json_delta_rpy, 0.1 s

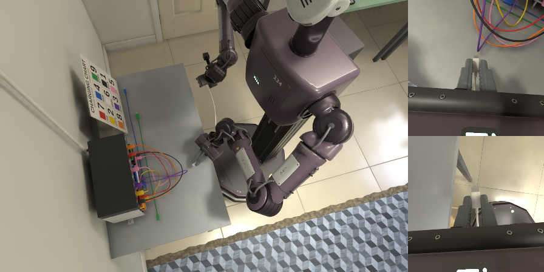R 165 -318 80, -1 -42 -91, -100 2 1, 14. L 391 16 81, 69 15 -71, 21 -98 0, 10. Base. Camera 566 312 1255, -21 -30 -93, -88 48 4

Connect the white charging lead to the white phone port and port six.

{"right": {"position": {"x": 13.2, "y": 1.6, "z": 4.5}, "rotation": {"roll": -0.2, "pitch": -0.4, "yaw": 3.1}, "grip": 0.00}, "left": {"position": {"x": 0.7, "y": 2.8, "z": 2.2}, "rotation": {"roll": 0.0, "pitch": -1.0, "yaw": -3.6}, "grip": 0.00}}
